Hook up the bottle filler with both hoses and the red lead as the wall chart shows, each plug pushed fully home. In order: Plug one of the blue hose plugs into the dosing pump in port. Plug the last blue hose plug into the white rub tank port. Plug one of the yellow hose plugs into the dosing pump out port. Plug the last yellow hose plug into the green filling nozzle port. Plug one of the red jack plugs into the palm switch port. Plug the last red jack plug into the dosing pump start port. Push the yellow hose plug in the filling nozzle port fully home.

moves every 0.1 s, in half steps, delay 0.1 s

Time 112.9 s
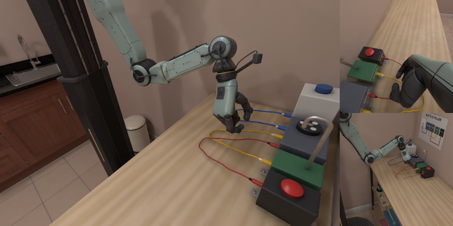C534 R557594364560580495434546440007t522537629i524575631m508553589r487548580e469563427

done
